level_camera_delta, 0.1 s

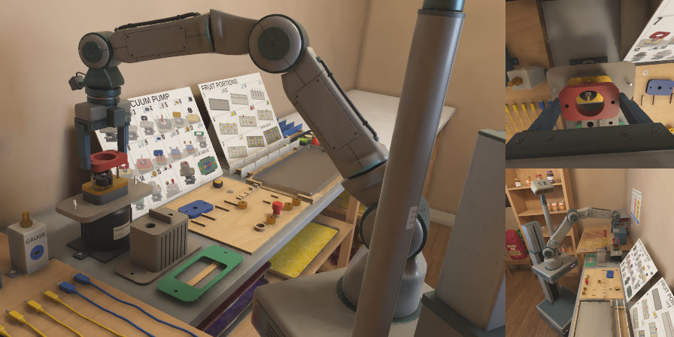R -285 353 927, -1 100 0, 50 0 87, 92. Base. Camera 563, 3 35 93, 100 -9 0

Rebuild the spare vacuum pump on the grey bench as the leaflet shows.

R501505500500500500490 B500500500
